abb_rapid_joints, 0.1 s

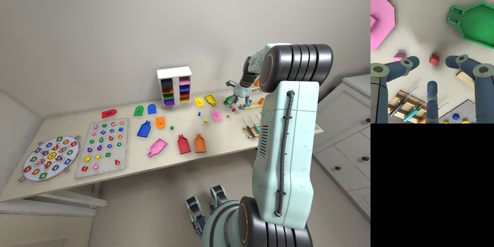R joints 34 34 78 8 59 53, 466 -323 59, 0 1 -100, -2 -100 -1, 46, tips 0 -31 146, 27 16 147, -27 16 147. Torso joints 170. Base. Camera 50 182 612, 57 -22 -79, -37 -93 0
MoveAbsJ [34.3,34.4,78.1,7.8,58.8,53.2], vmax, fine, tool0;
g_MoveTo 46.5;
Set_thumb [0.0,-30.9,146.4];
Set_index [27.2,15.9,146.9];
Set_middle [-27.1,15.7,146.8];
Set_torso [169.5];
Set_base [0.0,0.0,0.0];

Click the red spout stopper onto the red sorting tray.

MoveAbsJ [34.1,34.5,78.9,7.5,57.3,53.7], vmax, fine, tool0;
g_MoveTo 45.7;
Set_thumb [0.0,-30.4,146.9];
Set_index [27.0,15.7,146.9];
Set_middle [-26.9,15.6,146.8];
